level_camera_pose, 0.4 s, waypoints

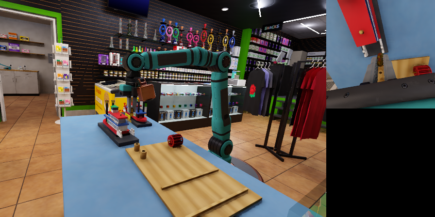R -140 183 780, 0 100 0, 81 0 58, 13. Camera 344, 2 21 98, 100 -7 0
R465546445500600500581500558013

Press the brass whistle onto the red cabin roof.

R450544454500600501580499559006
